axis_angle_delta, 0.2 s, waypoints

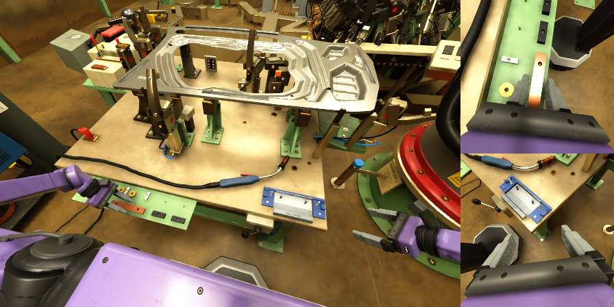R 376 -356 135, 37 53 -76, 82 -57 0, 94. L 275 488 13, 0 -58 -82, -100 0 0, 36. Base. Head 14 53. Camera 122 18 706, 58 15 -80, 24 -97 0

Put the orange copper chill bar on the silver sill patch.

right position: 0.0 0.0 0.0
left position: 0.0 -0.3 -0.5; rotation: 0.88 -0.38 0.28 0.2
